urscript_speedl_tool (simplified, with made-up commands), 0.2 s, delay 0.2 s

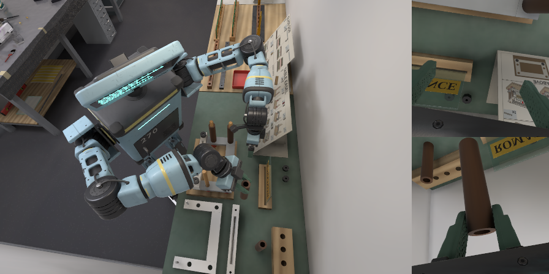R 73 765 255, 61 76 -21, 33 0 95, 31. L 127 872 486, 0 100 0, 22 0 98, 110. Base. Camera 1084, -8 85 52, 100 9 0

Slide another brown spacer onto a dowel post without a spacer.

right: speedl(in_tool([0.019, 0.102, -0.200, -0.25, 0.00, -0.24]), a=5)
right: rq_move(254)
left: speedl(in_tool([0.000, 0.000, 0.000, 0.00, 0.00, 0.00]), a=5)
left: rq_move(1)
set_base([0.000, 0.000, 0.00])
